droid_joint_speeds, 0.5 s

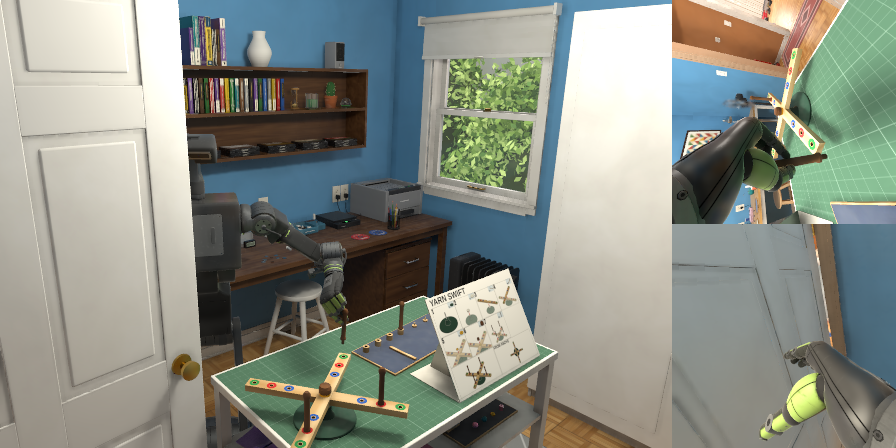R joints 67 78 -9 139 -112 87 -74, 391 -281 535, 70 51 -50, 69 -66 29, 96, tips 15 -12 123, 21 106 124, 4 106 125, -13 107 122, -28 104 102. L joints -17 51 29 129 55 -68 -42, 406 417 174, 41 42 -81, -71 71 1, 2, tips 15 -34 124, 16 -57 126, 6 -45 63, -10 -42 56, -22 -41 51. Torso joints 461. Base. Camera 1803 33 886, -93 24 -27, 25 97 1

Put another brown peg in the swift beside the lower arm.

[0.02, -0.01, -0.01, -0.01, 0.00, 0.02, -0.01, 0.00, 0.000, 0.000, 0.000, 0.000, 0.000, 0.000, 0.000, 0.000, 0.000, 0.000, 0.000, 0.000, 0.000, 0.000, 0.000, 1.02, -0.02, -1.12, -0.10, -0.29, -0.15, 0.31, 1.00, 0.000, 0.000, 0.000, 0.000, 0.000, 0.000, 0.000, 0.000, 0.000, 0.000, 0.000, 0.000, 0.000, 0.000, 0.000, -0.003, 0.000, 0.000, 0.000]
